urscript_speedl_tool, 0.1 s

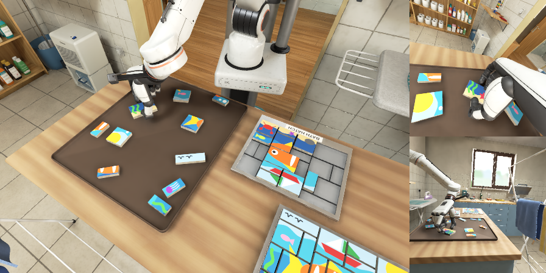R -211 512 533, -16 98 -8, -47 0 88, 30, tips 23 31 157, 23 103 159, 9 62 105, -14 57 93, -30 55 84. Base. Camera 526, 0 78 63, 100 0 0

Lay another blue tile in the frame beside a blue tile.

speedl(in_tool([-0.004, 0.000, 0.011, 0.00, 0.00, 0.00]), a=5)
rq_move(199)
set_thumb([0.000, 0.000, 0.000])
set_index([0.000, 0.000, 0.000])
set_middle([0.000, 0.000, 0.000])
set_ring([0.000, 0.000, 0.000])
set_little([0.000, 0.000, 0.000])
set_base([0.000, 0.000, 0.00])
